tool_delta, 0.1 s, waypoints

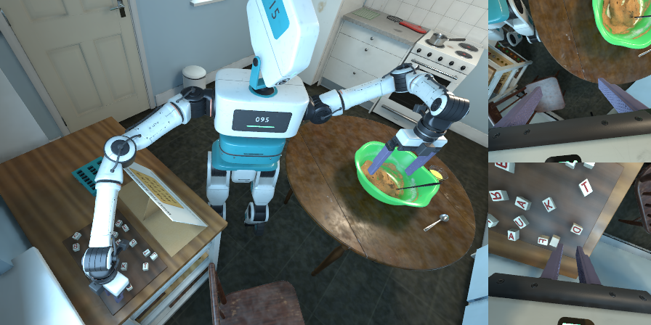R -316 951 193, -7 99 -12, 88 0 -48, 30. L 567 573 510, 0 100 0, 100 0 7, 128. Base. Camera 1003, 9 75 65, 99 -12 0

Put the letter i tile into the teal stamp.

R501499497503498518500 L499499501 B500500500
